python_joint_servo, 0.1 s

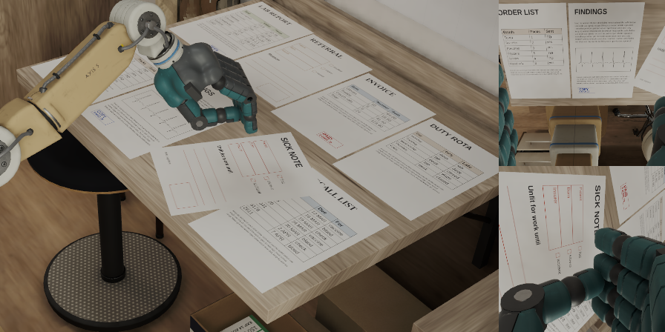R joints 15 16 104 -1 -82 29, 607 -366 889, 58 -24 -78, 72 -31 62, 0, tips 0 9 167, 43 24 184, 14 24 184, -14 24 184, -43 24 184. L joints 79 -8 45 12 -116 121, 638 -49 1089, 0 0 -100, 0 -100 0, 156, tips 0 97 180, 43 -93 183, 14 -93 183, -14 -93 183, -43 -93 183. Torso joints 561. Camera -188 -1362 1728, 52 61 -60, 79 -62 5
right.servo_j([0.253, 0.287, 1.808, -0.014, -1.433, 0.500])
right.gripper.move(0.000)
right.move_thumb(0.000, 0.009, 0.167)
right.move_index(0.043, 0.024, 0.184)
right.move_middle(0.014, 0.024, 0.184)
right.move_ring(-0.014, 0.024, 0.184)
right.move_little(-0.043, 0.024, 0.184)
left.servo_j([1.375, -0.139, 0.779, 0.205, -2.025, 2.103])
left.gripper.move(0.156)
left.move_thumb(0.000, 0.097, 0.180)
left.move_index(0.043, -0.093, 0.183)
left.move_middle(0.014, -0.093, 0.183)
left.move_ring(-0.014, -0.093, 0.183)
left.move_little(-0.043, -0.093, 0.183)
torso.move(0.561)

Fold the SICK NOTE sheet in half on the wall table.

right.servo_j([0.259, 0.264, 1.800, -0.028, -1.429, 0.476])
